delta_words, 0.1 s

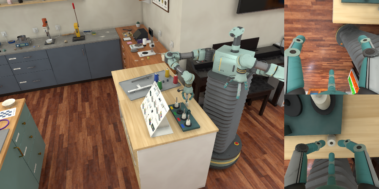R 358 1159 1549, 0 100 0, 31 0 95, 39, tips 0 -28 146, 24 14 146, -24 14 146. L 630 855 1223, 0 100 0, -72 0 70, 142, tips 0 82 147, 71 -41 147, -71 -41 147. Base. Camera 1232, -3 57 82, 100 5 0

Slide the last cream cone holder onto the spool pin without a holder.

R right 1 down 9 near 1 open 1t500501500i500500500m499500500 L right 0 B500500500
